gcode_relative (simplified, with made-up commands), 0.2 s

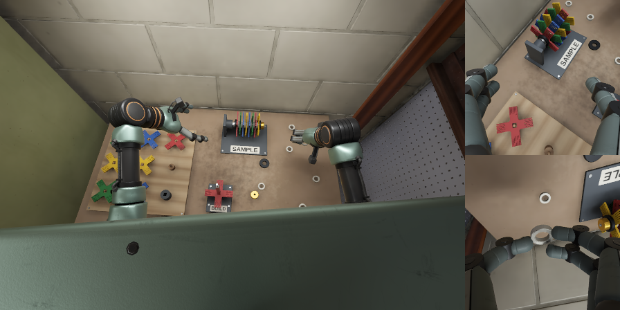R 455 -289 137, 40 -1 -92, 27 95 11, 17, tips 0 -19 130, 12 18 131, -12 11 130. L 515 92 199, 33 -59 -74, -91 -42 -7, 113, tips 0 66 146, 12 -64 147, -12 -65 146. Base. Head -4 66. Camera 113 -5 809, 41 -3 -91, -7 -100 0

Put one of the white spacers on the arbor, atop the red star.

T1 G91 G1 X-23.3 Y22.3 Z30.0 A0.2 B0.0 C1.3 S13.9
T1 M100 (thumb) 0.0 -1.1 0.2
T1 M100 (middle) 0.0 1.0 -0.2
T2 G91 G1 X0.0 Y0.1 Z0.3 A0.0 B0.0 C0.0 S113.2
